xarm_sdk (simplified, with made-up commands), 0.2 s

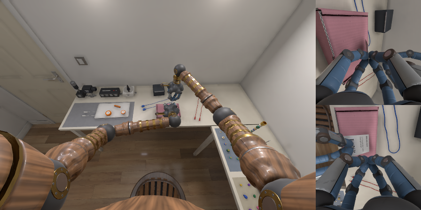R 772 -74 178, -8 7 -99, 78 -62 -11, 9, tips 0 -14 178, 10 -1 178, 0 14 177, -10 -1 178. L 702 -44 143, 80 10 -59, 33 75 58, 4, tips 0 12 178, 11 0 176, -1 -11 176, -13 1 176. Base. Camera 113 5 944, 60 5 -80, 8 -100 0
right.set_servo_cartesian([772.4, -73.6, 178.5, -173.7, -0.5, 51.4])
right.set_gripper_position(38)
right.move_thumb(0.0, -13.9, 177.6)
right.move_index(10.2, -0.8, 178.4)
right.move_middle(0.3, 14.4, 177.0)
right.move_ring(-9.9, -0.5, 177.6)
left.set_servo_cartesian([701.7, -44.5, 142.6, 135.5, 34.8, 127.2])
left.set_gripper_position(16)
left.move_thumb(0.0, 12.3, 177.7)
left.move_index(11.3, -0.1, 176.3)
left.move_middle(-0.9, -10.9, 176.5)
left.move_ring(-13.5, 0.7, 175.6)
base.move(0.0, 0.0, 0.0)

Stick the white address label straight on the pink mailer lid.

right.set_servo_cartesian([768.6, -45.0, 186.3, -176.0, 2.9, 51.9])
right.set_gripper_position(21)
right.move_thumb(0.0, -11.0, 176.9)
right.move_index(6.1, -0.9, 176.2)
right.move_middle(0.1, 12.8, 176.2)
right.move_ring(-7.7, -1.5, 176.2)
left.set_servo_cartesian([701.6, -44.4, 142.4, 135.7, 34.7, 127.3])
left.set_gripper_position(0)
left.move_thumb(0.0, 9.1, 176.1)
left.move_index(7.9, 0.0, 174.8)
left.move_middle(0.1, -6.6, 174.2)
left.move_ring(-12.9, -0.3, 175.3)
